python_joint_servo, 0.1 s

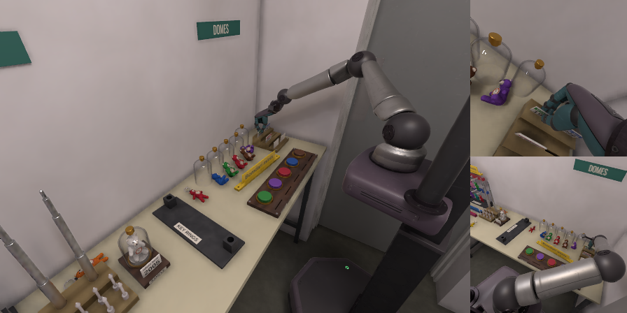R joints 39 67 45 73 -47 22 -4, 711 -94 939, 0 0 -100, 97 25 0, 0, tips 15 38 125, 24 53 126, 7 53 126, -10 40 66, -22 39 60. Torso joints 777. Base. Camera -43 797 1499, 62 -57 -54, -68 -73 0
arm.servo_j([0.687, 1.178, 0.789, 1.279, -0.826, 0.382, -0.061])
arm.gripper.move(0.000)
arm.move_thumb(0.015, 0.038, 0.125)
arm.move_index(0.024, 0.053, 0.126)
arm.move_middle(0.007, 0.053, 0.126)
arm.move_ring(-0.010, 0.040, 0.066)
arm.move_little(-0.022, 0.039, 0.060)
torso.move(0.777)
base.move(0.000, 0.000, 0.000)

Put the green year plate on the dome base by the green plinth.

arm.servo_j([0.694, 1.154, 0.799, 1.293, -0.818, 0.396, -0.059])
arm.move_thumb(0.020, 0.075, 0.103)
arm.move_index(0.019, 0.036, 0.116)
arm.move_middle(0.005, 0.036, 0.114)
arm.move_ring(-0.010, 0.040, 0.063)
arm.move_little(-0.021, 0.039, 0.057)
